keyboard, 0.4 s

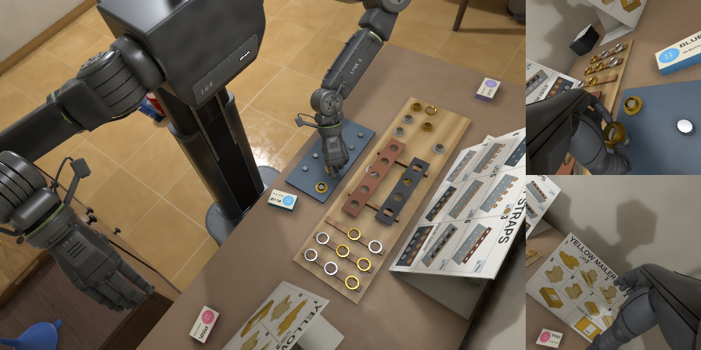R -297 495 155, 0 100 0, 73 0 -68, 81, tips 13 -10 103, 18 89 104, 3 90 105, -11 90 102, -24 88 86. L 46 871 533, 1 100 0, -12 0 99, 18, tips 14 -18 91, 14 -59 92, 5 -37 53, -8 -34 48, -18 -34 44. Base. Camera 1690, -15 84 52, 99 17 0

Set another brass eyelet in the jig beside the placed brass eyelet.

L> f19 x15
